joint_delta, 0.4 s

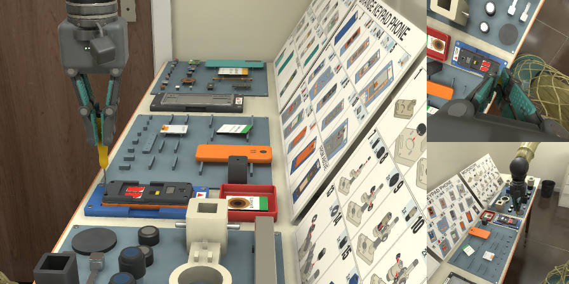R joints 127 40 41 134 -83 -56 162, 523 -156 126, -1 0 -100, -99 -11 1, 6. Torso joints 677. Base. Camera 726 -852 404, -6 92 -39, 100 7 0

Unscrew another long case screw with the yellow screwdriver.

R496498496500493505503494 B500500500
